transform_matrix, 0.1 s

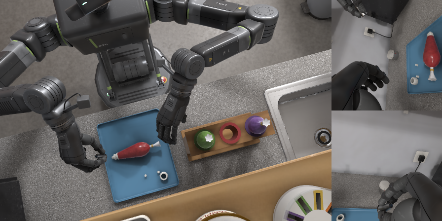R 516 -89 1189, 30 40 -86, 93 -33 16, 6, tips 15 37 124, 24 57 125, 7 60 125, -10 42 56, -22 42 51. L 487 133 1098, 52 13 -84, -50 85 -18, 63, tips 15 -8 124, 21 -86 125, 4 -86 125, -13 -86 122, -28 -88 109. Base. Camera 563 91 1913, -17 4 -99, 26 97 -1
right matrix: 0.220 0.929 0.297 0.516 0.852 -0.331 0.405 -0.089 0.474 0.164 -0.865 1.189; gripper: 0.006; thumb: 0.015 0.037 0.124; index: 0.024 0.057 0.125; middle: 0.007 0.060 0.125; ring: -0.010 0.042 0.056; little: -0.022 0.042 0.051
left matrix: -0.690 -0.499 0.525 0.487 -0.514 0.848 0.131 0.133 -0.510 -0.179 -0.841 1.098; gripper: 0.063; thumb: 0.015 -0.008 0.124; index: 0.021 -0.086 0.125; middle: 0.004 -0.086 0.125; ring: -0.013 -0.086 0.122; little: -0.028 -0.088 0.109
base: 0.000 0.000 0.000

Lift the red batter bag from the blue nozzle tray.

right matrix: 0.158 0.939 0.305 0.507 0.845 -0.289 0.451 -0.095 0.511 0.186 -0.839 1.206; gripper: 0.000; thumb: 0.016 0.048 0.121; index: 0.023 0.052 0.124; middle: 0.006 0.055 0.123; ring: -0.011 0.042 0.057; little: -0.021 0.042 0.051
left matrix: -0.590 -0.746 0.308 0.494 -0.696 0.663 0.273 0.101 -0.408 -0.053 -0.911 1.081; middle: 0.004 -0.087 0.125
